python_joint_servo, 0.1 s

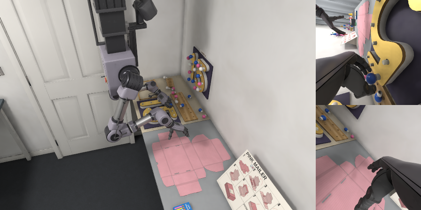R joints -33 8 138 0 -68 0, 295 -303 964, 1 -11 -99, 100 8 0, 96, tips 15 -12 123, 26 105 124, 5 106 125, -16 106 122, -40 102 103. L joints -17 -6 113 42 -62 -124, 407 128 878, 74 -3 -67, 7 100 2, 38, tips 15 -20 124, 23 -73 125, 5 -73 125, -11 -41 62, -27 -39 56. Torso joints 583. Base. Camera -141 -1256 2082, 23 74 -63, 95 -32 -2
right.servo_j([-0.572, 0.140, 2.410, 0.004, -1.190, 0.000])
right.gripper.move(0.096)
right.move_thumb(0.015, -0.012, 0.123)
right.move_index(0.026, 0.105, 0.124)
right.move_middle(0.005, 0.106, 0.125)
right.move_ring(-0.016, 0.106, 0.122)
right.move_little(-0.040, 0.102, 0.103)
left.servo_j([-0.303, -0.110, 1.968, 0.725, -1.079, -2.164])
left.gripper.move(0.038)
left.move_thumb(0.015, -0.020, 0.124)
left.move_index(0.023, -0.073, 0.125)
left.move_middle(0.005, -0.073, 0.125)
left.move_ring(-0.011, -0.041, 0.062)
left.move_little(-0.027, -0.039, 0.056)
torso.move(0.583)
base.move(0.000, 0.000, 0.000)

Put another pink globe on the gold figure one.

right.servo_j([-0.571, 0.138, 2.410, 0.003, -1.191, -0.002])
left.servo_j([-0.310, -0.095, 2.055, 0.708, -1.132, -2.074])
left.gripper.move(0.040)
left.move_thumb(0.015, -0.019, 0.124)
left.move_index(0.023, -0.074, 0.125)
left.move_middle(0.005, -0.074, 0.125)
left.move_ring(-0.012, -0.041, 0.066)
left.move_little(-0.027, -0.038, 0.058)
